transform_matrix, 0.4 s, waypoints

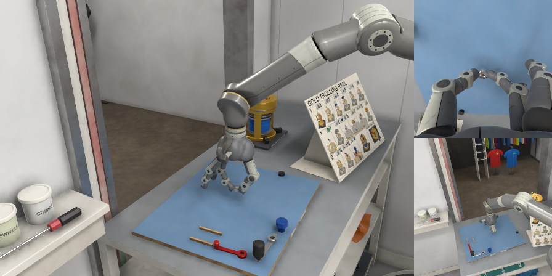R 644 387 865, 0 0 -100, 100 9 0, 15, tips 0 -20 175, 30 97 175, 0 18 178, -30 97 175. Base. Camera 98 1320 1522, 52 -75 -41, -83 -56 -4
matrix: -0.093 0.996 0.000 0.644 0.996 0.093 0.000 0.387 0.000 0.000 -1.000 0.865; gripper: 0.015; thumb: 0.000 -0.020 0.175; index: 0.030 0.097 0.175; middle: 0.000 0.018 0.178; ring: -0.030 0.097 0.175
base: 0.000 0.000 0.000

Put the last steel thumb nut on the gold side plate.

matrix: -0.092 0.996 0.000 0.645 0.996 0.092 0.000 0.386 0.000 0.000 -1.000 0.876; gripper: 0.001; thumb: 0.000 -0.008 0.170; index: 0.030 0.095 0.176; middle: 0.000 -0.002 0.170; ring: -0.030 0.096 0.176
